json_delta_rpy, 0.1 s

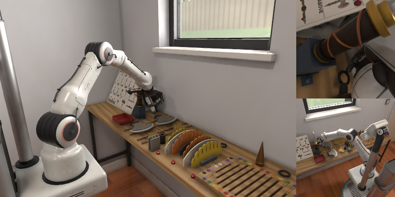R 739 362 35, 20 -19 -96, 68 73 -1, 18, tips 24 39 154, 24 95 156, 9 62 94, -14 59 84, -31 58 76. Base. Camera -50 -785 555, 51 81 -29, 84 -55 -4

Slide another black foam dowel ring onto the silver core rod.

{"arm": {"position": {"x": -12.1, "y": -15.8, "z": 7.7}, "rotation": {"roll": -1.1, "pitch": -0.1, "yaw": 1.3}, "grip": 0.02, "thumb": {"thumb_x": -0.2, "thumb_y": 0.9, "thumb_z": 0.1}, "index": {"index_x": 0.0, "index_y": -0.1, "index_z": -0.9}, "middle": {"middle_x": 0.0, "middle_y": 0.1, "middle_z": 1.0}, "little": {"little_x": 0.5, "little_y": 0.1, "little_z": 1.0}}}
